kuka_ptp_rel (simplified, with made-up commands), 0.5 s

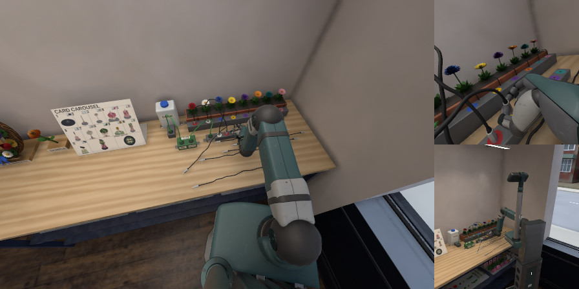R joints -14 74 98 -62 70, 676 192 73, 52 71 -47, 82 -57 5, 1, tips 16 35 105, 20 57 108, 7 45 63. Torso joints 775. Base. Head 10 57. Camera 9 185 893, 53 9 -84, 17 -99 0

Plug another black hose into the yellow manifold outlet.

PTP_REL {A1 -0.19, A2 -0.27, A3 -0.50, A4 4.66, A5 5.67}
GRIP(0.0)
